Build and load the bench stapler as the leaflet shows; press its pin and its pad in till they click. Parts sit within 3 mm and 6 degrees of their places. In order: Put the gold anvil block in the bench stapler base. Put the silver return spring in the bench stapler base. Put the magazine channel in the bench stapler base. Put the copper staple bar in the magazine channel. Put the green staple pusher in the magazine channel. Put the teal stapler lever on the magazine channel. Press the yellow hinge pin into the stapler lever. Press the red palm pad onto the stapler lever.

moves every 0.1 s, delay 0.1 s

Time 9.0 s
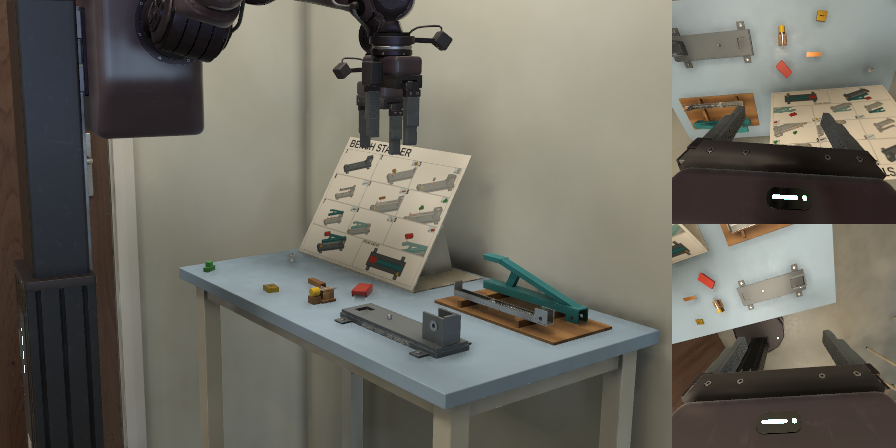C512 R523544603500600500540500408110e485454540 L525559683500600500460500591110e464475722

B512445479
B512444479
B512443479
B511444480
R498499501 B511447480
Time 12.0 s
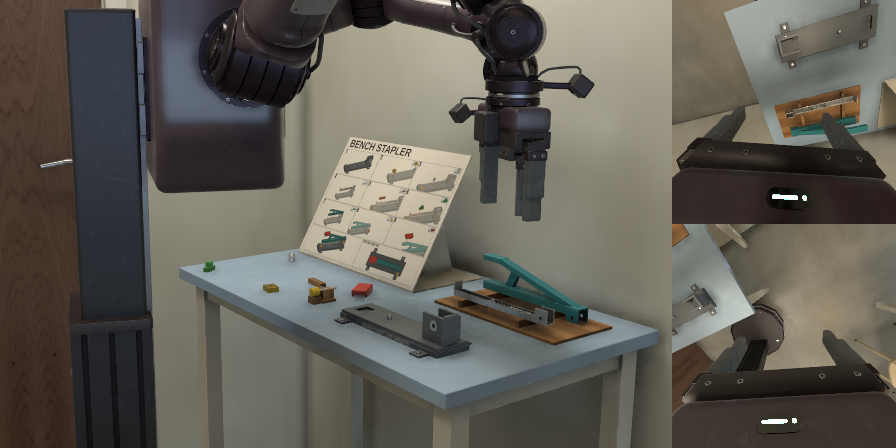C512 R552560530500600500525500403110e504468475 L566574609500600500475500597110e513489658

Re501505502
hold
hold
hold
hold
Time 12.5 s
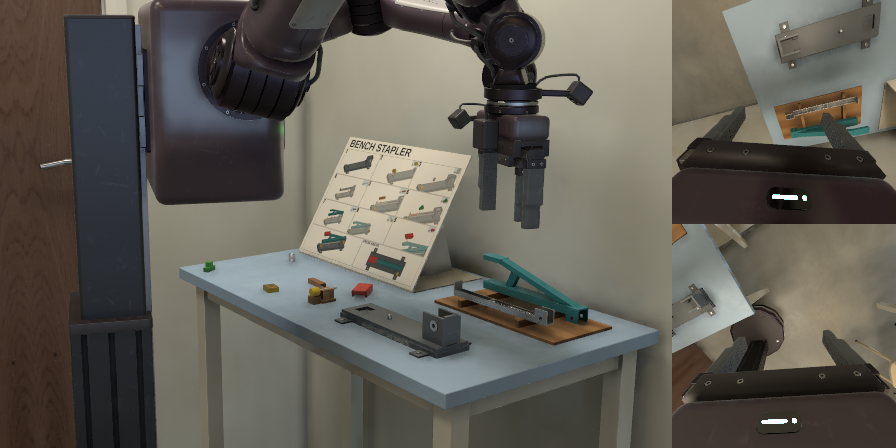C512 R551560530500600500525500403110e504470475 L566574609500600500475500597110e513490658

L489503508500504500500e495494507
L478507517500508500500e489491520
L468510526500512500500e484496532
L461513531500515500460e480500538
L458514533500516500460e477502539
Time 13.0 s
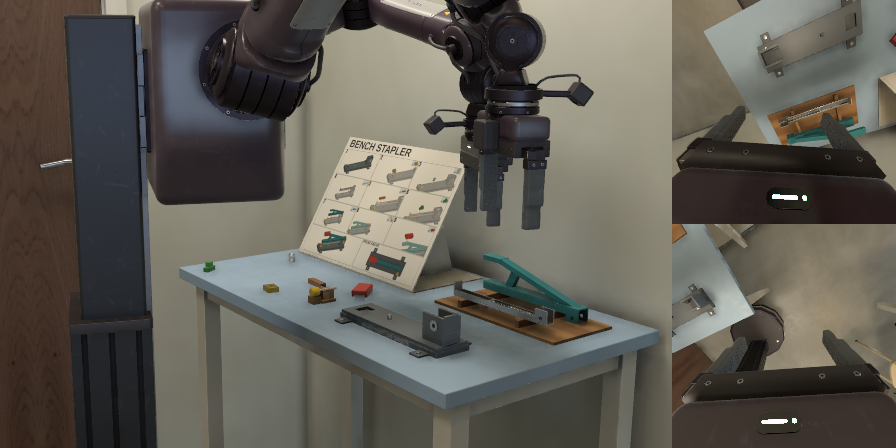C512 R551560530500600500525500403110e504470475 L554579619500600500492500600110e506488671

L458514533500516500460e475503537
L459514532500517500500e473504535
L459514532500517501460e471505533
L458514532500516501460e468506531
L458514532500516500469e465507529
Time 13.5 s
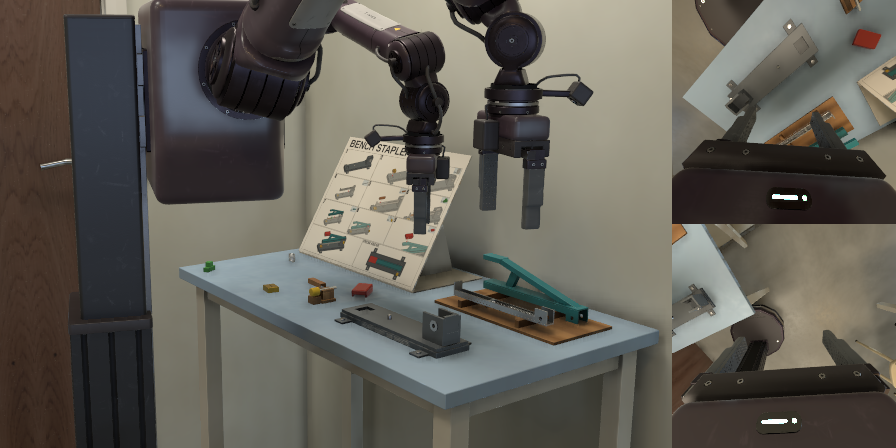C512 R551560530500600500525500403110e504470475 L529588639500600500527500596070e489490692

L459514533500516500500e463509527
L459514534500516501500
L459514533500516501500
L459515532501516500500
L459514532501516500500
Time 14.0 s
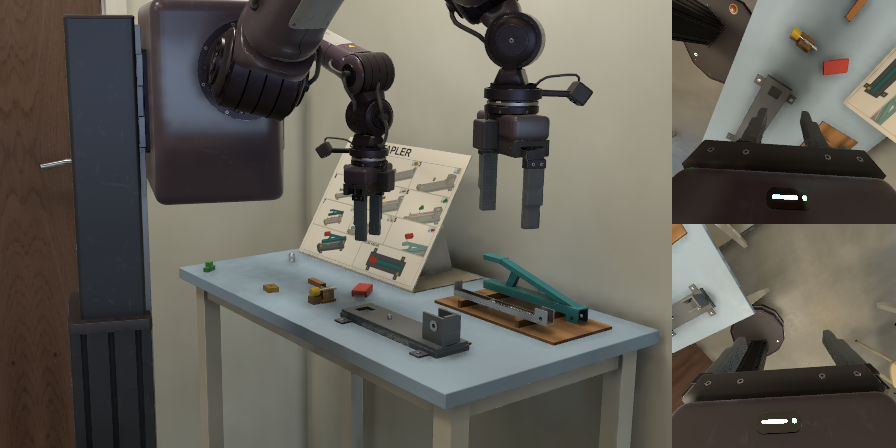C512 R551560530500600500525500403110e504470475 L509595656500600500553500585048e464498707

L459514532500517500500e436534515
L459514531500517500500e432541508
L459514532500516500500
R499500499 L459515532501516500500e430531488
L459515532501516500500e437518480
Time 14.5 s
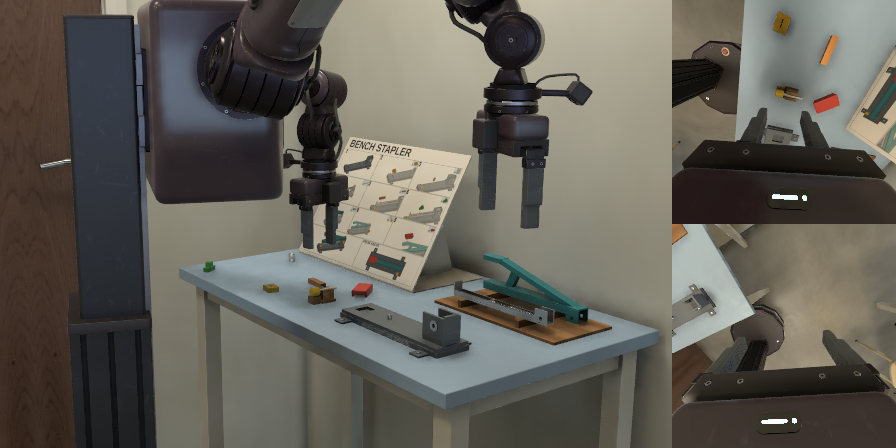C512 R551560530500600500525500403110e504470475 L487603674500600499577500564048e425518708

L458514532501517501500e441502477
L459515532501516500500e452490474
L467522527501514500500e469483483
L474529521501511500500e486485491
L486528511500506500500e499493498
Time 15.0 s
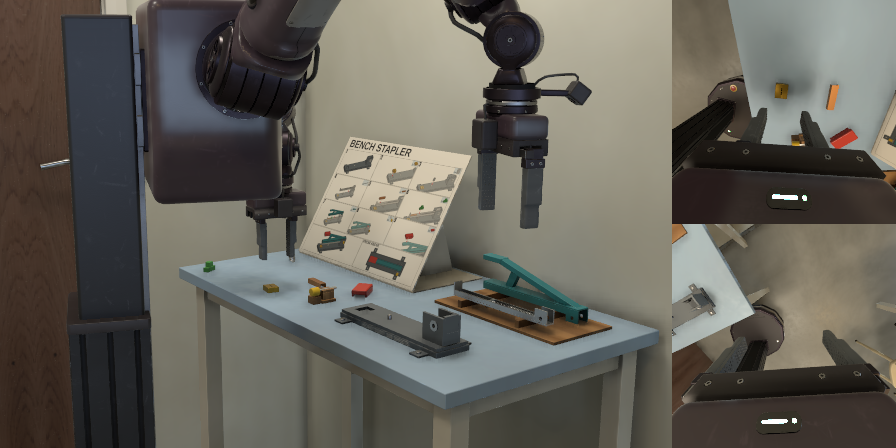C512 R551560530500600500525500403110e504469475 L468615690500600500591500541048e402514698

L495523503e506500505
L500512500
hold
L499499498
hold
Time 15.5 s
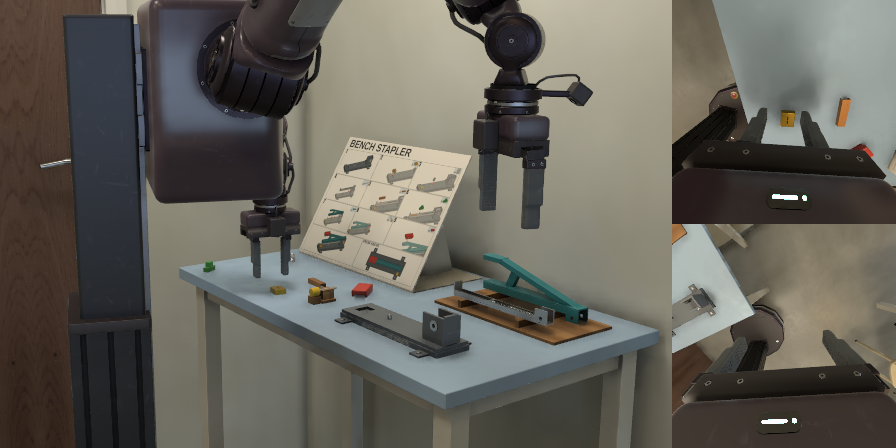C512 R551560530500600500525500403110e504469475 L467622691500600500592501540048e404514699

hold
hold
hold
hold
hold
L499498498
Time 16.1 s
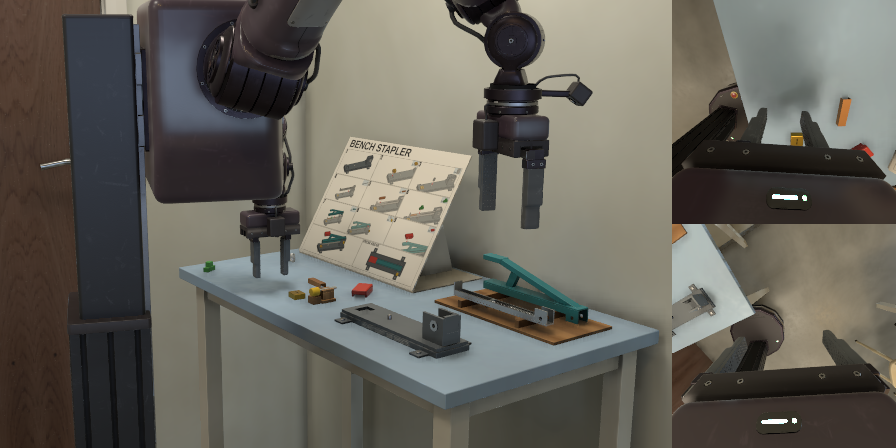C512 R551560530500600500525500403110e504469475 L467622691500600500592500540048e404514699

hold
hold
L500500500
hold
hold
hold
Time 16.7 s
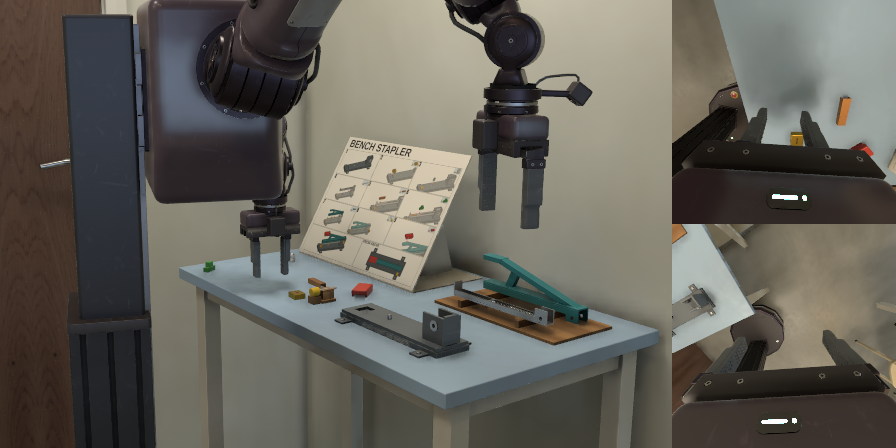C512 R551560530500600500525500403110e504469475 L467621690500600500592500540048e404514699

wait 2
L503493496
L508488492500498500500
L517491484500496500500
L525496478500495500500
L525500479501496500500
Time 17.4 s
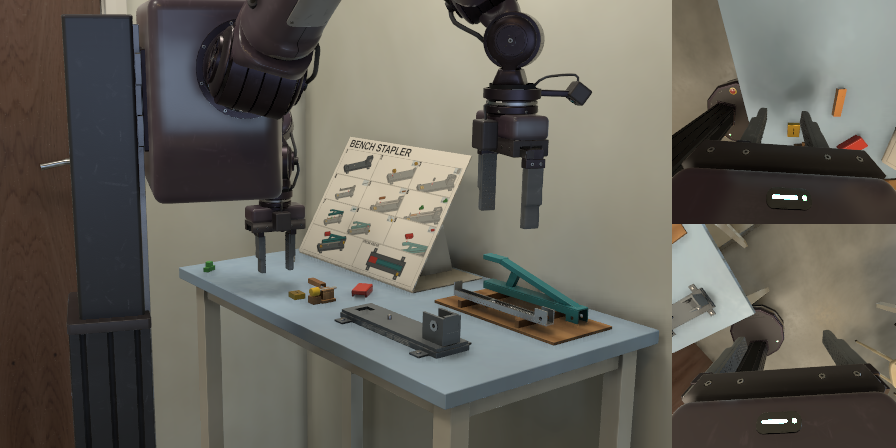C512 R551560530500600500525500403110e504469475 L472618685500600499590500543048e411515703

L520503482501497500500
L511507488500497500500
L504510494
L501507497
hold
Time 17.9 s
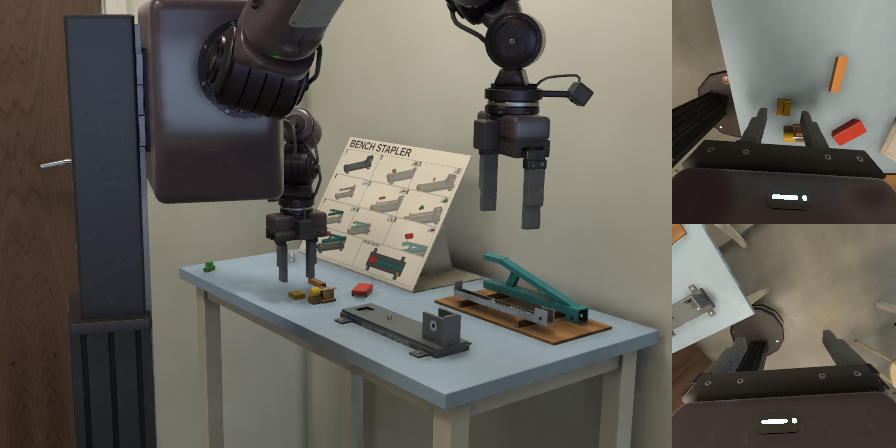C512 R551560530500600500525500403110e504470475 L480622678499600500588500548048e423516708

hold
L499499500
hold
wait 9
L498507500
L498514500
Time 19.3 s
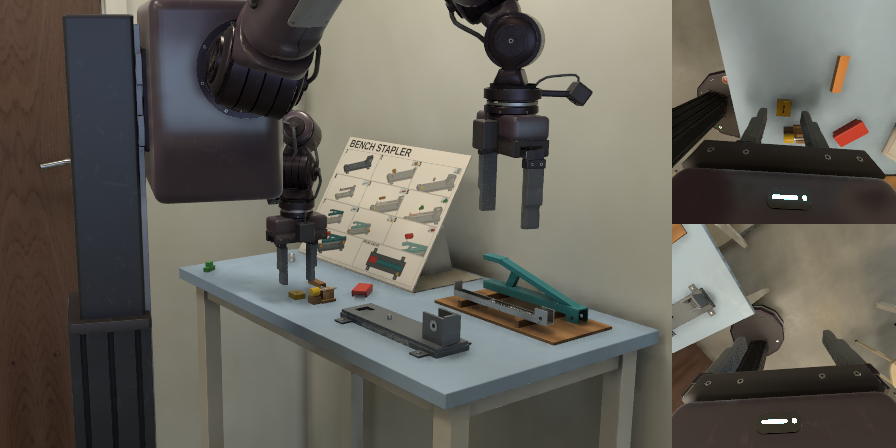C512 R551560530500600500525500403110e504469475 L480623679500600500588500548048e423516708

L499514499
L499510500
hold
hold
hold
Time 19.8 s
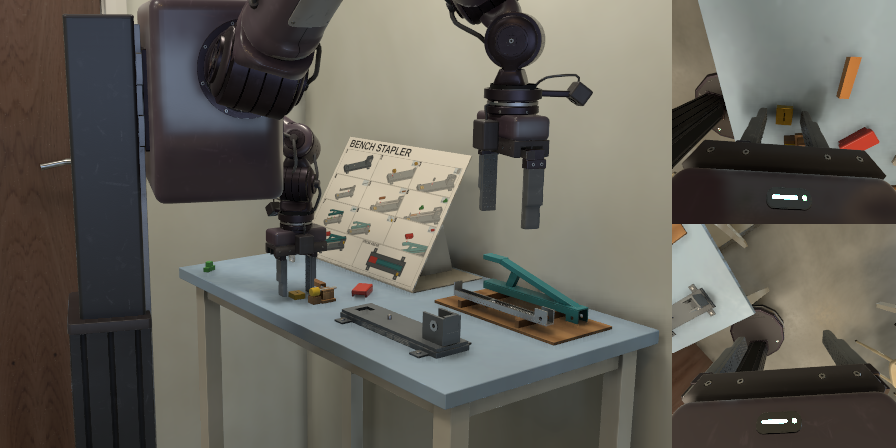C512 R551560530500600500525500403110e504470475 L480628679499600500588500548048e426516708

L500500499500501500460
L500500499500501500460
L499500500500500500460
hold
hold
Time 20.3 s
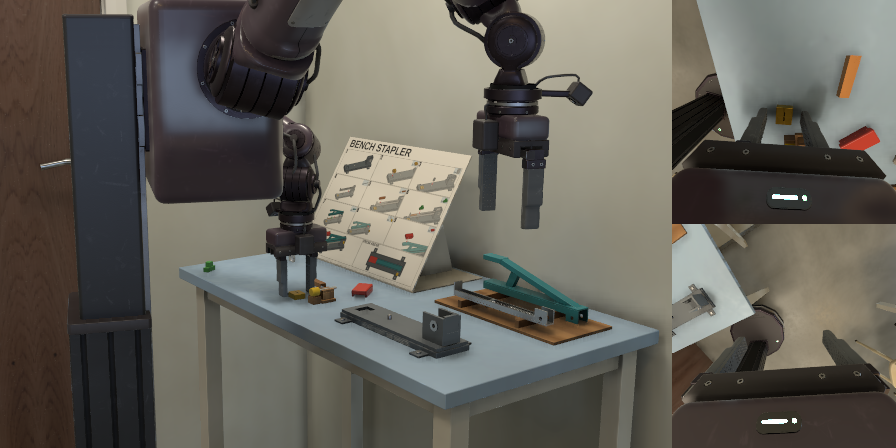C512 R551560530500600500525500403110e504470475 L480628679499600500588500547038e426516709

L499499499500500500462
hold
hold
hold
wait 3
L500487499500501499500
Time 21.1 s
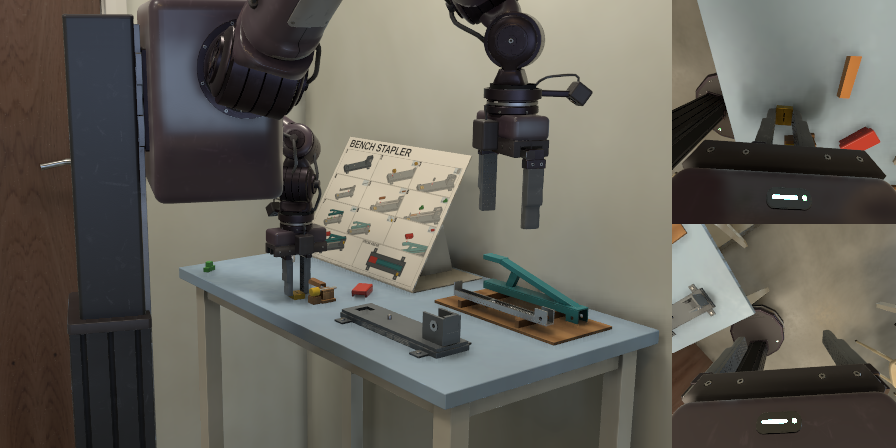C512 R551560530500600500525500403110e504470475 L480628679499600500588501547023e426516709

L503474497500504499500
L511470488500514500500
L518473479500525501500
L524482475500531501500
L526492474500534500500
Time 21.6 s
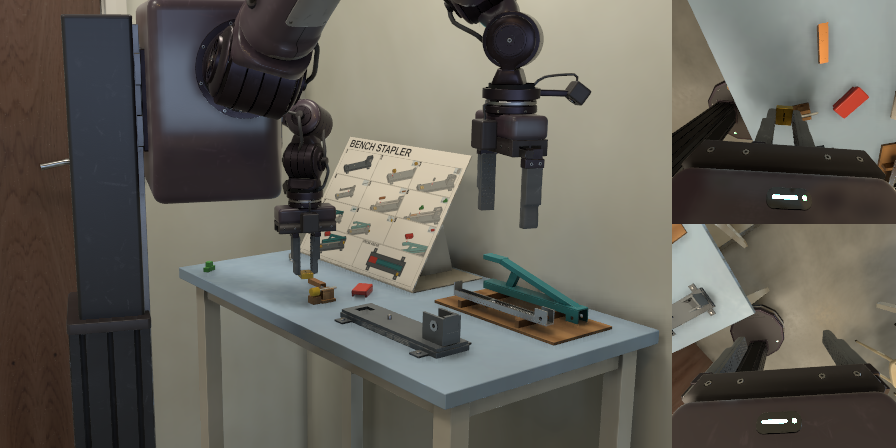C512 R551560530500600500525500403110e504469475 L488615671500600500599500515023e433516710

L527496474500535500500
L526496473500534500500e553499502
L525496473500534499500
L526495474500534499500
L525496473500534500500
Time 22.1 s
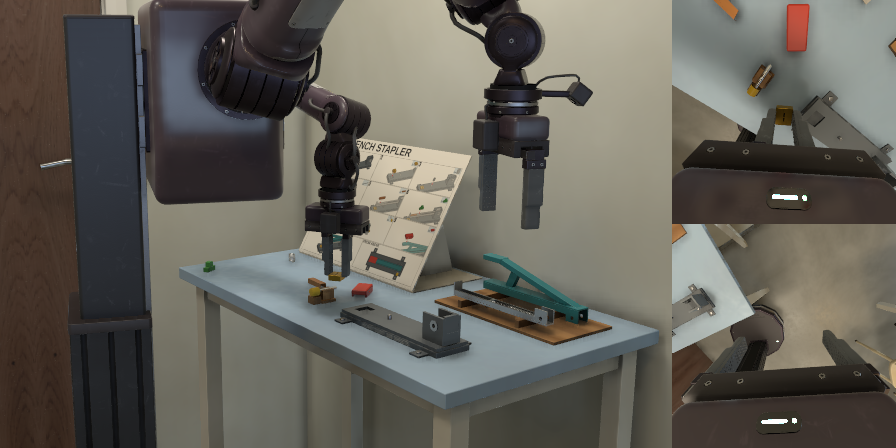C512 R551560530500600500525500403110e504470475 L504613655500600500583500445023e460517709

L525499474500533500500
L520510479499527500500e537502487
L514519485499520500500
L507520492500511499500
L501516497
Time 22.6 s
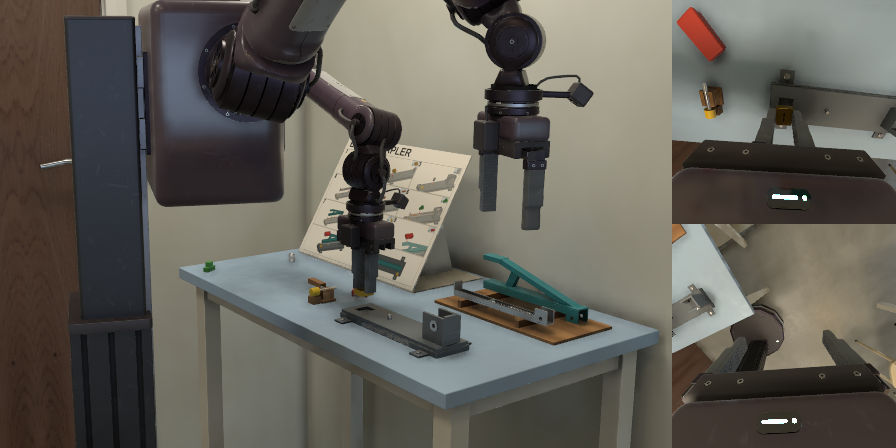C512 R552560530500600500525500403110e504470475 L512619646499600500556501417023e478519703

L499509500
L499504500
hold
L499500500
L499500500
hold
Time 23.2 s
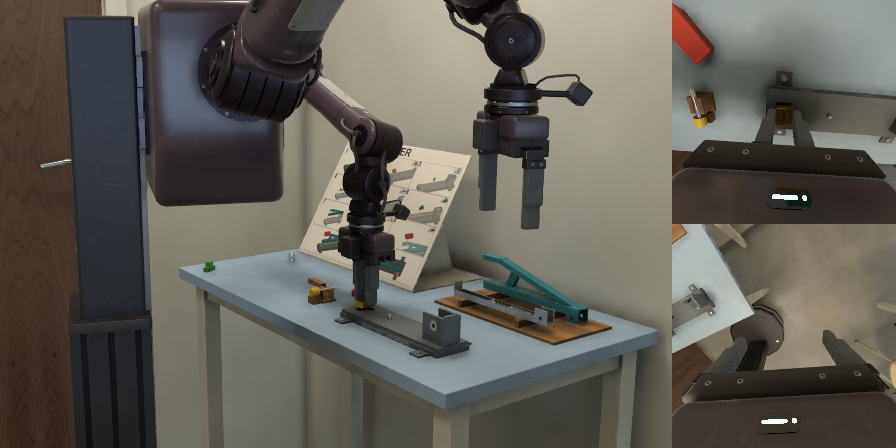C512 R551560530500600500525500403110e504470475 L512622646500600500556500417023e478521703

hold
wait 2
L499501501
L500503501
L499503500
L499502500
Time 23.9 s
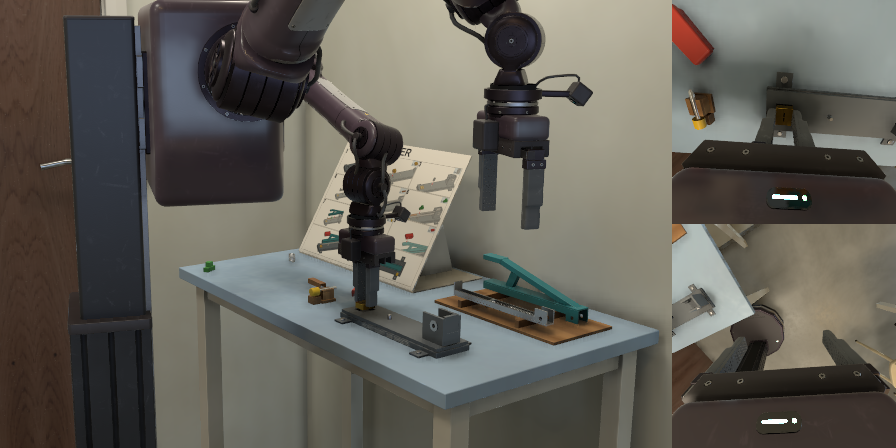C512 R551560530500600500525500403110e504470475 L513623646500600500557500418023e478521703

L499502500
L499503500
L498503500
L498504500
L498505500
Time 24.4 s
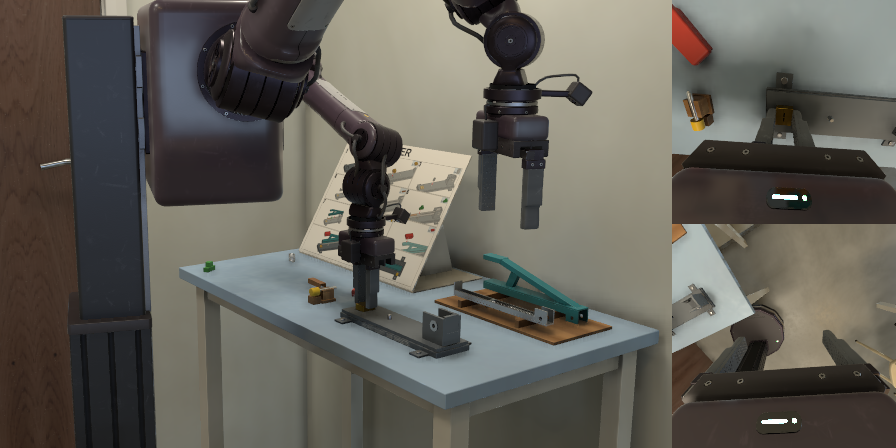C512 R551560530500600500525500403110e504470475 L513624646500600500557500418023e478521703

hold
L498505500
hold
hold
L498501499
L498497500
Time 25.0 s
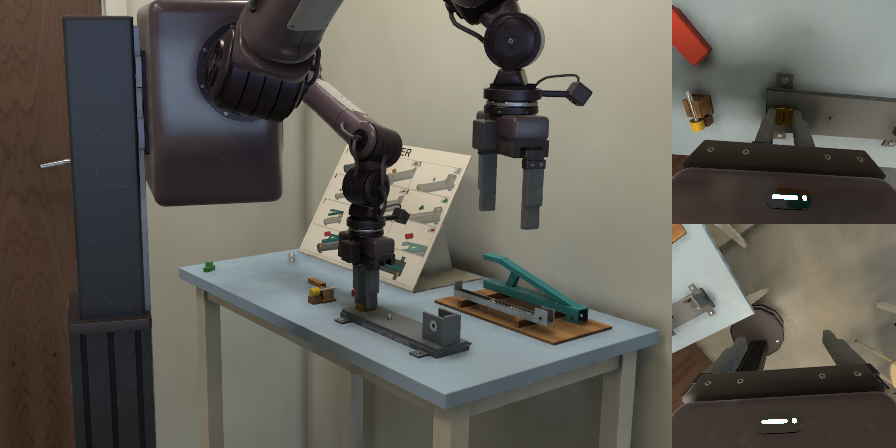C512 R551560530500600500525500403110e504470475 L513624647500600500557500418023e478522703

L499495500
hold
hold
hold
L499499500
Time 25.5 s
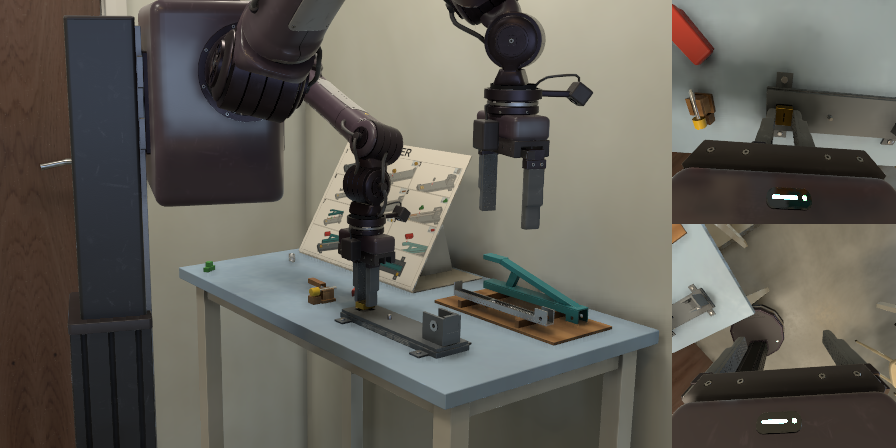C512 R551560530500600500525500403110e504470475 L513623646500600500556500417023e478521703

hold
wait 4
L500500500
L500501500
L499502499
L499503499
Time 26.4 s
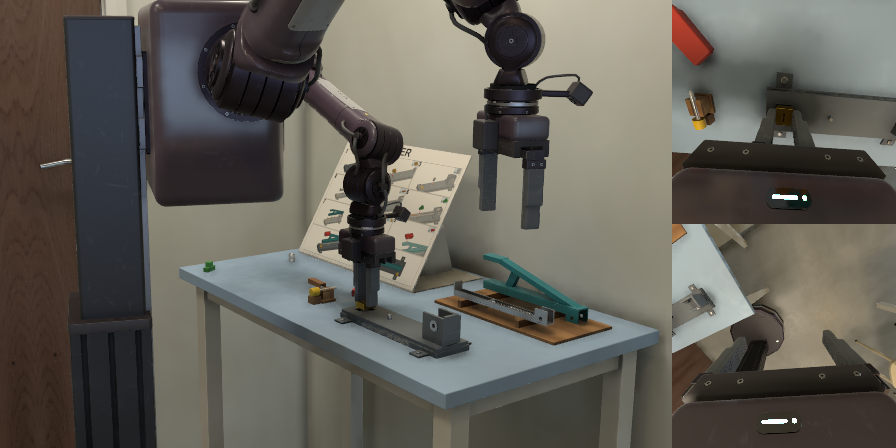C512 R551560530500600500525500403110e504470475 L513623646500600500557500418023e478521703

L499503500
L499502500
L499503500
L499504500
hold
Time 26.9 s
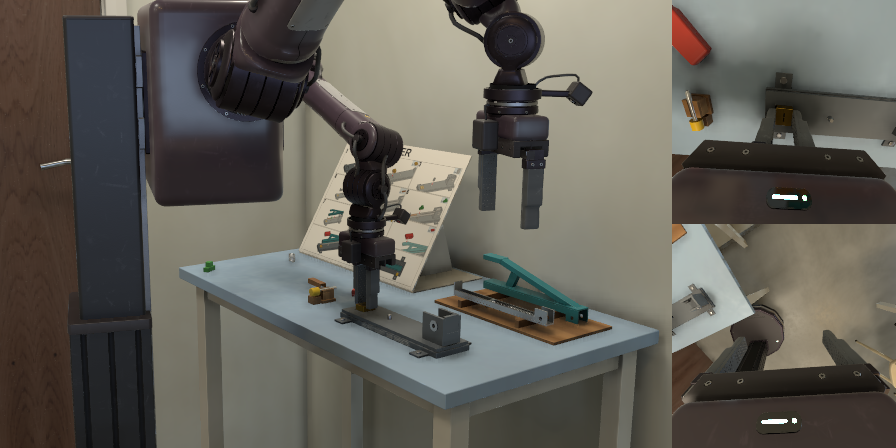C512 R551560530500600500525500403110e504470475 L513624646500600500557500418023e479522703

hold
L498500500
L498497501
L499495500
L499495499
hold
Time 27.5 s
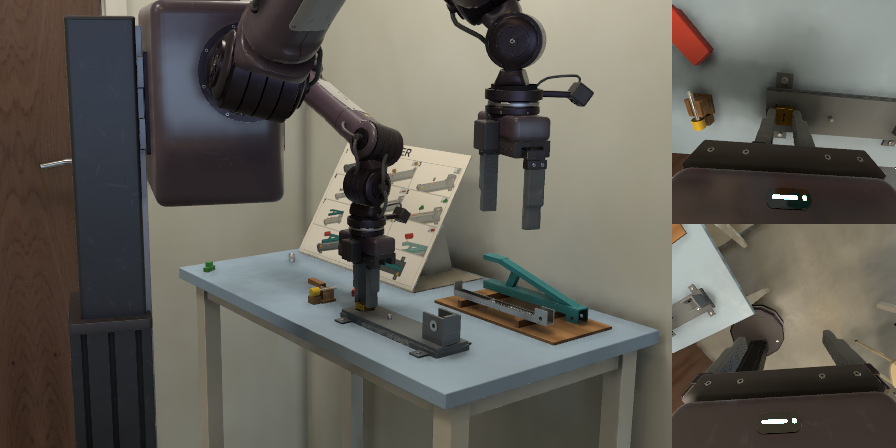C512 R552560530500600500525500403110e504470475 L513623646500600500557500417023e478521703

hold
hold
hold
hold
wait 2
L499501501
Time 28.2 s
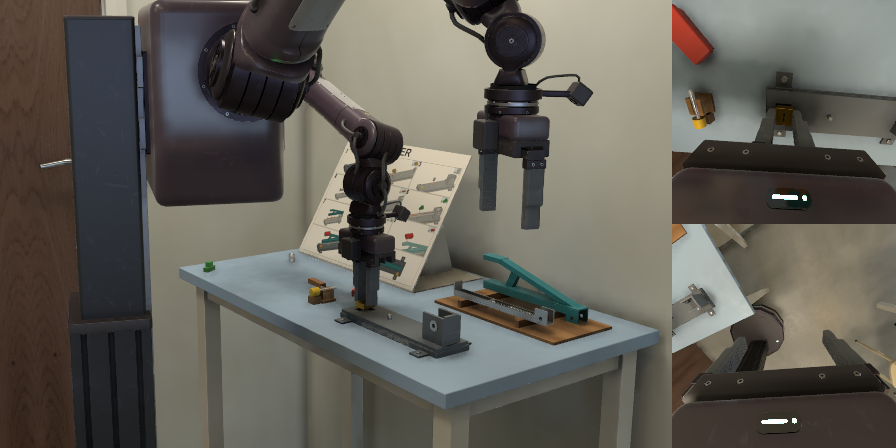C512 R551560530500600500525500403110e504470475 L513623646500600500557500418023e478521703

L499502501
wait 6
L499500500
hold
L499501500
L499502500
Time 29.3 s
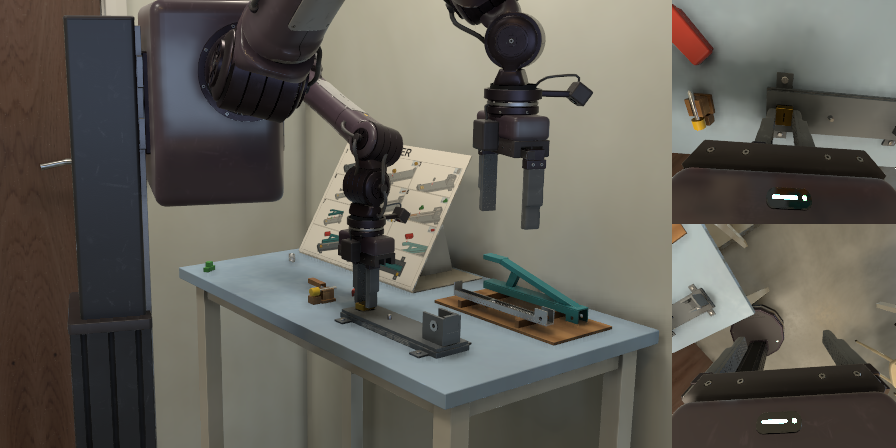C512 R551560530500600500525500403110e504470475 L513624647500600500557500418023e478522703

hold
L499501500
L499502500
L499502500
L499501500
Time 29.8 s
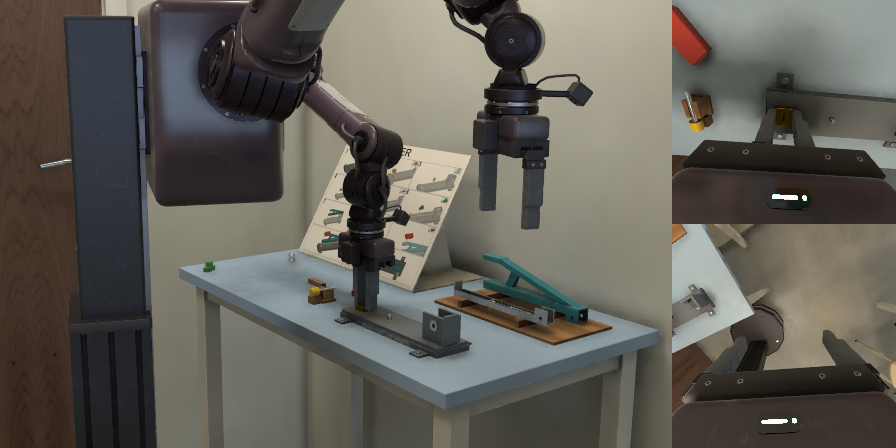C512 R551560530500600500525500403110e504470475 L513625647500600500557500418023e478522703

hold
hold
L499500500500500500511
hold
hold
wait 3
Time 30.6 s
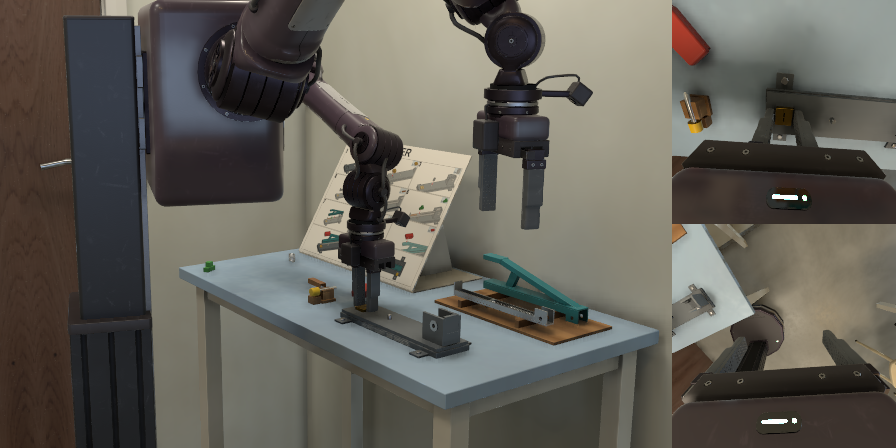C512 R551560530500600500525500403110e504470475 L513625647500600500557500418034e478522703

hold
hold
L498488501
L497476505500498500500
L492476520500491500500e476486511
L485482535500484500505e460486515
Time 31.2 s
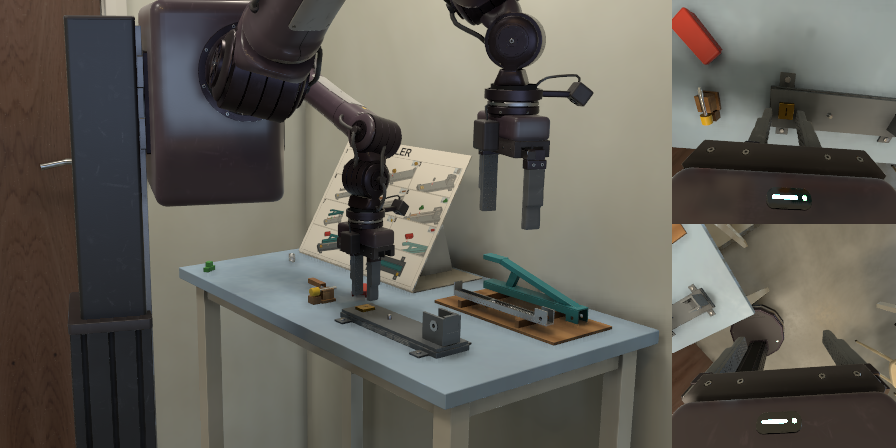C512 R552560530500600500525500403110e504470475 L511618650500600500561500421034e473518706

L482489544500480500500
L481494547500479500500
L481496548500479500500
L482496548500479500500
L482496548500479500500
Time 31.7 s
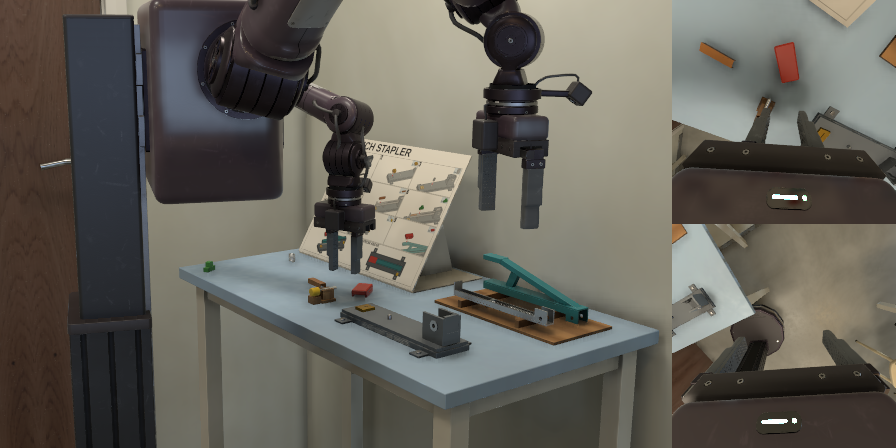C512 R551560530500600500525500403110e504470475 L502614677500600500587500451039e443516711

L481496547500479500500
L481496547501479500500
L481496547501479501500
L481496547500479501500
L482496547500479500500
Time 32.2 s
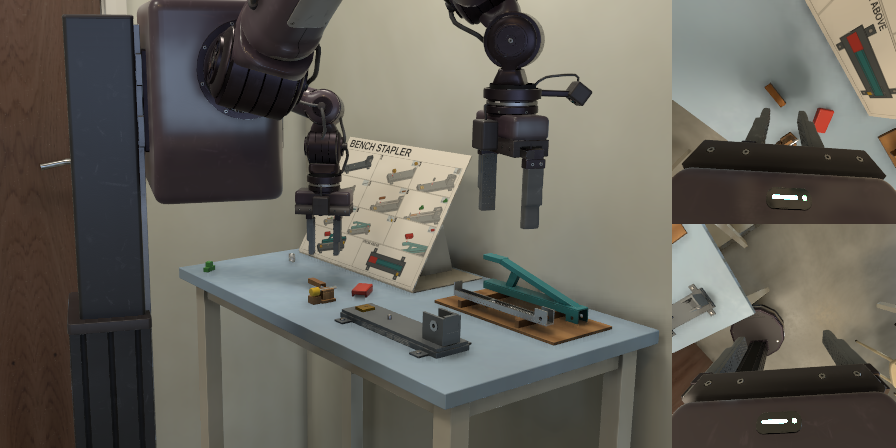C512 R551560530500600500525500403110e504470475 L492612703500600499599500490039e424516708

L482496547501479500500e483502493
L481496547501479500500e488504495
L481496547501479500500e493503497
L482496547500479500500
L482496546500479500500
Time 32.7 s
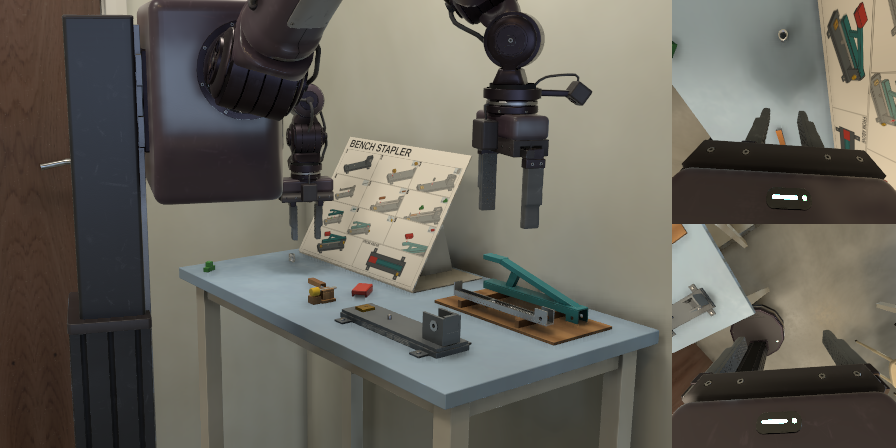C512 R551560530500600500525500403110e504470475 L482610730500600499595500531039e417517706

L482497545501479500500
L484508539501482500500
L488518530501487500500
L493522516501493501500
L498519504
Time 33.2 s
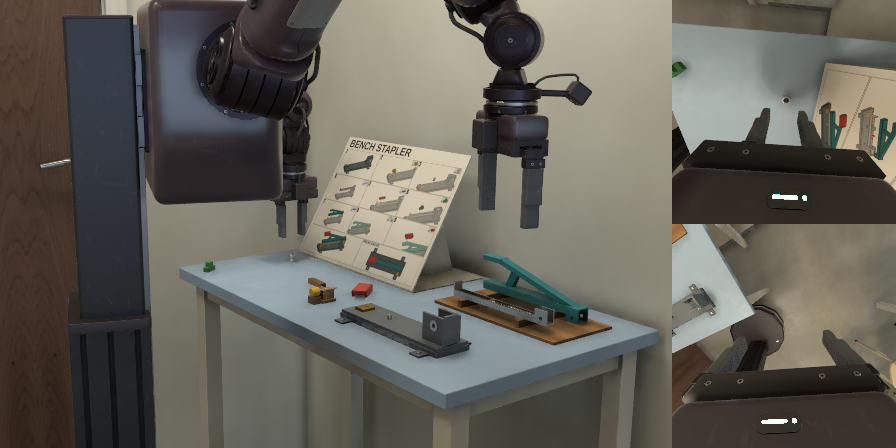C512 R551560530500600500525500403110e504470475 L475618749499600499582501557039e423516708

L500510498
L499502498
hold
hold
hold
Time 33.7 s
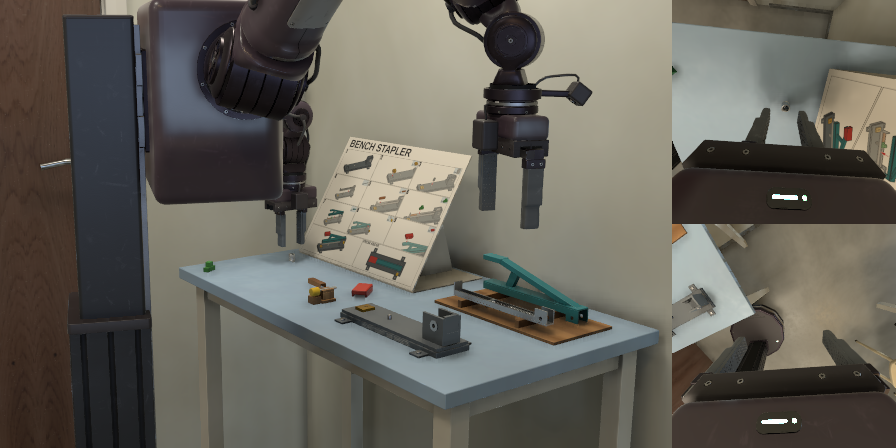C512 R551560530500600500525500403110e504470475 L475620749499600500582500557039e424516708

hold
hold
hold
L500499498
L500498498
hold
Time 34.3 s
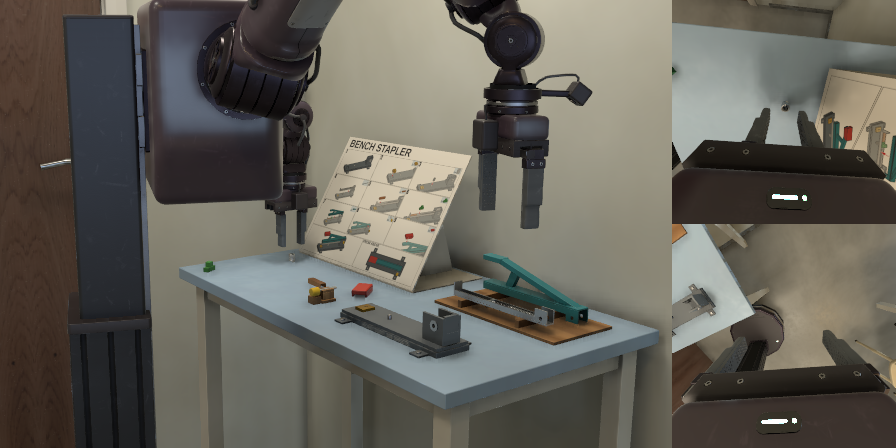C512 R551560530500600500525500403110e504470475 L475620749499600500582500557039e424516708

hold
hold
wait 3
L500510500
L500519501500499499500
L500519501
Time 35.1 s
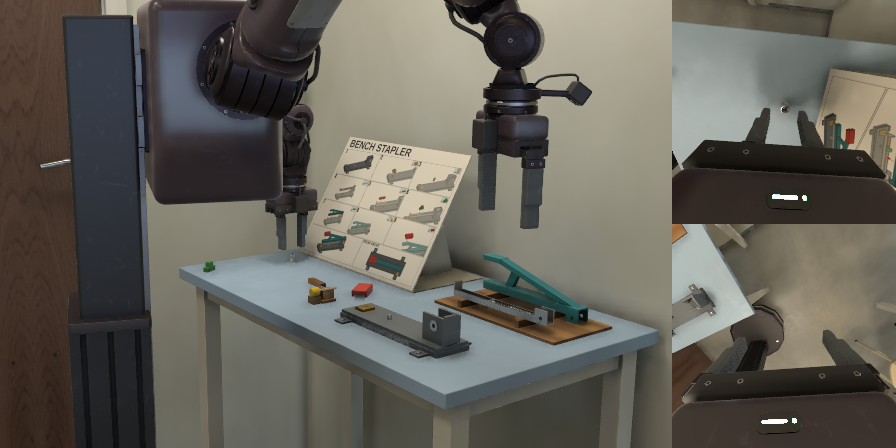C512 R551560530500600500525500403110e504470475 L476624750500600500582500557039e426516709

L500513500500500500500
L499506498
hold
hold
L499499499500500500461
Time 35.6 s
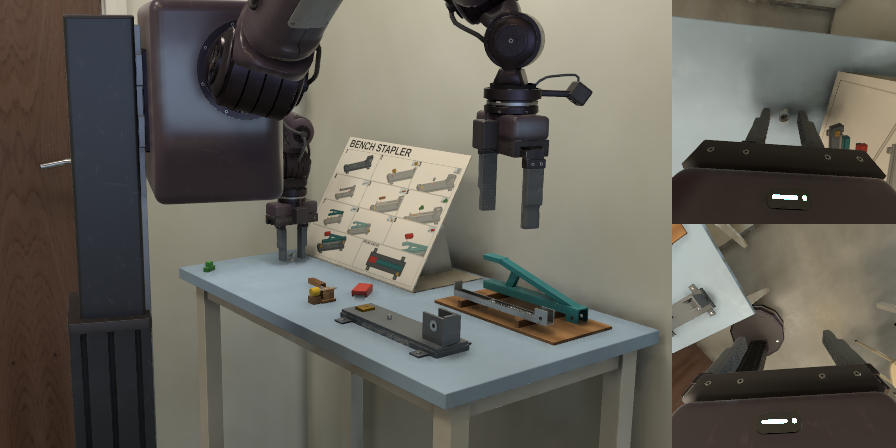C512 R551560530500600500525500403110e504470475 L475628750500600500582500557039e428517709

hold
hold
hold
hold
hold
